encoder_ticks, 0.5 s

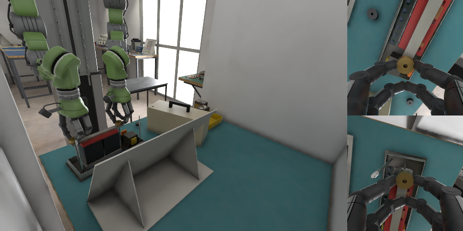R joints 2 -6 35 76 130 134 -68, 483 -209 139, 0 0 -100, -96 -28 0, 21, tips 19 -19 147, 18 18 147, -18 6 142, -18 -6 142. L joints -31 -4 53 47 140 119 -163, 468 -31 139, 0 0 -100, -89 -46 0, 20, tips 19 18 146, 18 -18 146, -18 -4 141, -18 5 141. Torso joints 835. Base. Camera 1054 -349 494, -59 67 -45, 72 69 7
2066,1984,2444,2918,3530,3572,1279,21,19,-19,147,18,18,147,-18,6,142,-18,-6,142,1699,2005,2656,2584,3635,3405,196,20,19,18,146,18,-18,146,-18,-4,141,-18,5,141,835,0,0,2048

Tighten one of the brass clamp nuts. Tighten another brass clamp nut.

2071,1956,2479,2906,3536,3564,1069,24,19,-20,147,18,21,147,-18,8,143,-18,-8,142,1691,2009,2633,2613,3625,3422,404,23,19,20,145,18,-20,146,-18,-5,141,-18,7,141,835,0,0,2048
